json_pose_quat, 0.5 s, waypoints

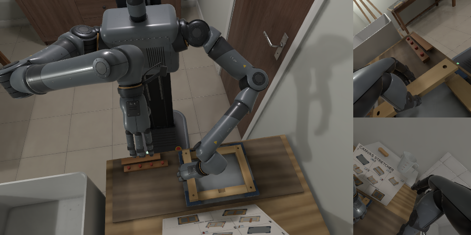R 506 3 490, 0 0 -100, 100 0 0, 96, tips 17 -13 122, 29 106 123, 6 107 125, -18 107 121. L 504 141 74, -11 8 -99, 0 100 8, 30, tips 17 -23 124, 26 -69 124, 6 -69 124, -15 -69 121. Base. Camera 808 78 1065, -52 3 -85, 10 99 -3
{"right": {"position": [0.506, 0.003, 0.490], "rotation": [0.000, 0.707, 0.707, 0.000], "gripper": 0.096, "thumb": [0.017, -0.013, 0.122], "index": [0.029, 0.106, 0.123], "middle": [0.006, 0.107, 0.125], "ring": [-0.018, 0.107, 0.121]}, "left": {"position": [0.504, 0.141, 0.074], "rotation": [0.053, 0.003, -0.998, -0.042], "gripper": 0.030, "thumb": [0.017, -0.023, 0.124], "index": [0.026, -0.069, 0.124], "middle": [0.006, -0.069, 0.124], "ring": [-0.015, -0.069, 0.121]}, "base": [0.000, 0.000, 0.000]}

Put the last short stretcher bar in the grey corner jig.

{"right": {"position": [0.505, 0.004, 0.490]}, "left": {"position": [0.503, 0.142, 0.064], "rotation": [0.052, 0.003, -0.998, -0.042], "gripper": 0.015, "thumb": [0.021, -0.060, 0.109], "index": [0.024, -0.048, 0.118], "middle": [0.006, -0.057, 0.120], "ring": [-0.015, -0.063, 0.119]}}
